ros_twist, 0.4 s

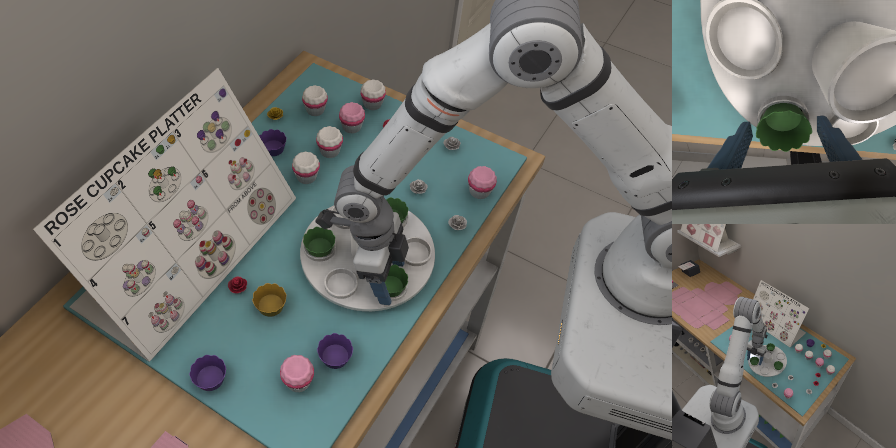R 461 81 51, -26 -1 -96, 0 -100 1, 73. Camera 325 736 1096, 20 -56 -80, -95 -32 -1

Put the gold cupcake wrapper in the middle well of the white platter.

twist: {linear: {x: 0.001, y: 0.000, z: 0.029}, angular: {x: 0.00, y: 0.00, z: 0.00}}
gripper: {position: 0.073}
